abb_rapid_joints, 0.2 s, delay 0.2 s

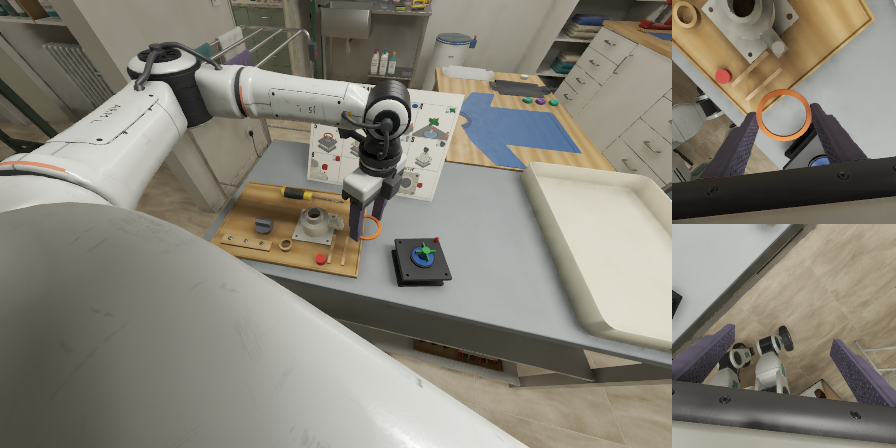R joints 136 75 -112 126 -67 102 -99, 321 -320 266, 0 0 -100, -50 -86 0, 128. L joints 90 38 -93 106 -90 88 -33, 437 146 118, 0 0 -100, 98 -19 0, 70. Torso joints 376. Base. Head 32 52. Camera 133 40 528, 52 32 -79, 53 -85 0
T_ROB_R: MoveAbsJ [136.2,75.4,-111.9,126.2,-67.3,101.7,-98.6], vmax, fine, tool0;
T_ROB_R: g_MoveTo 128.0;
T_ROB_L: MoveAbsJ [90.3,37.8,-92.9,105.8,-90.4,87.6,-33.0], vmax, fine, tool0;
T_ROB_L: g_MoveTo 70.1;
Set_torso [376.3];
Set_base [0.0,0.0,0.0];
Set_head [32.0,52.3];

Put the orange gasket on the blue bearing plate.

T_ROB_R: MoveAbsJ [136.2,75.4,-111.8,126.2,-67.2,101.7,-98.7], vmax, fine, tool0;
T_ROB_L: MoveAbsJ [89.8,18.4,-92.4,91.0,-90.2,87.4,-29.0], vmax, fine, tool0;
T_ROB_L: g_MoveTo 60.3;
Set_torso [375.5];
